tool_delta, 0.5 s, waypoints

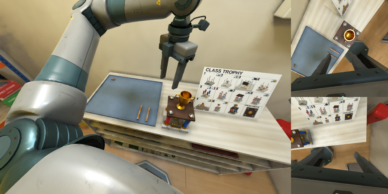R 548 246 166, 0 100 0, 88 0 -47, 128. L 102 276 337, 1 100 0, 48 0 -87, 73. Head 28 49. Camera 601, 0 75 66, 100 0 0

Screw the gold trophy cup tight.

R500501500500500500500 L473477495500499499500 E498499
